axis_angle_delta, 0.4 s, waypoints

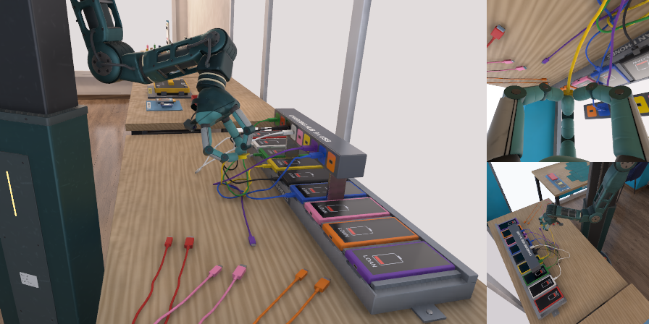R 4 -430 144, -16 -58 -80, 70 -64 33, 7, tips 0 -17 137, 15 9 137, 1 -1 131. Base. Camera -693 -624 412, 90 25 -36, 28 -96 4

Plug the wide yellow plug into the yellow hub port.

position: 7.3 -3.3 3.4; rotation: 0.26 0.03 0.96 29.5; gripper: 0.0; thumb: 0.0 0.7 -0.4; index: -1.2 -0.5 -0.7; middle: 0.0 0.0 0.0
base: 0.0 0.0 0.0
